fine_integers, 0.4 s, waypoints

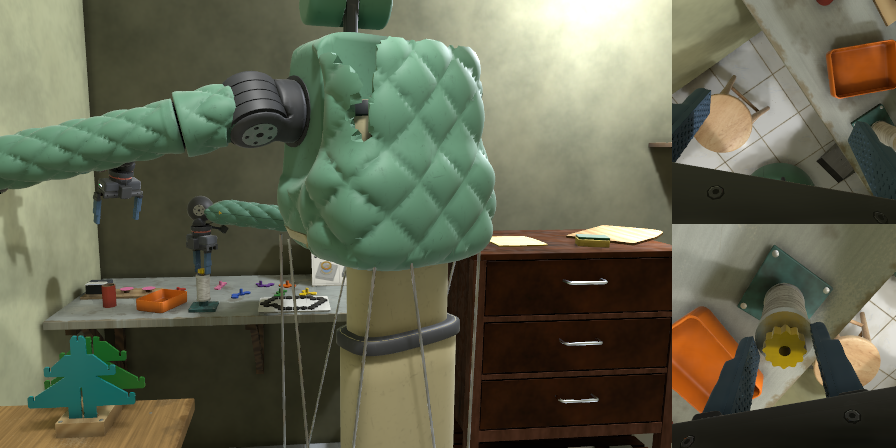R 741 151 137, 0 0 -100, -94 -34 0, 42. L 707 421 340, 29 8 -95, 27 -96 0, 110. Base. Camera -979 719 553, 83 -54 -15, -54 -84 0
74127,15104,13727,25678,-18087,-40,4205,70742,42111,34037,-30366,-4148,-4630,11000,0,0,0

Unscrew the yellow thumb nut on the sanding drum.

74106,15147,13787,25544,-18244,30,2205,70763,42048,34064,-30363,-4146,-4626,11000,16,-6,-2
